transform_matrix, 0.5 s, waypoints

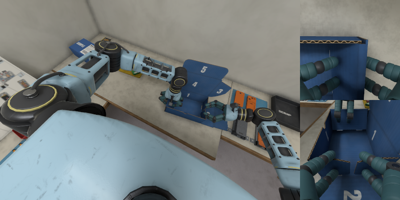R 449 -158 58, -10 88 -46, 99 12 1, 39, tips 20 -32 131, 19 23 129, -19 30 130, -19 -30 130. L 398 51 34, -12 -1 -99, -15 99 0, 32, tips 19 25 110, 19 -24 109, -19 -24 109, -19 24 109. Base. Head 29 63. Camera 106 30 601, 40 22 -89, 48 -88 0
right matrix: -0.066 0.992 -0.104 0.449 0.459 0.122 0.880 -0.158 0.886 0.010 -0.463 0.058; gripper: 0.039; thumb: 0.020 -0.032 0.131; index: 0.019 0.023 0.129; middle: -0.019 0.030 0.130; ring: -0.019 -0.030 0.130
left matrix: -0.981 -0.150 -0.121 0.398 -0.149 0.989 -0.014 0.051 0.122 0.004 -0.993 0.034; gripper: 0.032; thumb: 0.019 0.025 0.110; index: 0.019 -0.024 0.109; middle: -0.019 -0.024 0.109; ring: -0.019 0.024 0.109
base: 0.000 0.000 0.000
head: 0.499 1.098

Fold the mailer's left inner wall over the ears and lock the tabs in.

right matrix: -0.063 0.992 -0.106 0.449 0.462 0.123 0.878 -0.158 0.885 0.006 -0.466 0.056; gripper: 0.053; thumb: 0.019 -0.035 0.130; index: 0.019 0.034 0.131; middle: -0.019 0.034 0.131; ring: -0.019 -0.035 0.132
left matrix: -0.981 -0.155 -0.118 0.399 -0.153 0.988 -0.022 0.054 0.120 -0.003 -0.993 0.024; gripper: 0.030; thumb: 0.019 0.023 0.109; index: 0.019 -0.022 0.109; middle: -0.019 -0.021 0.108; ring: -0.019 0.022 0.109
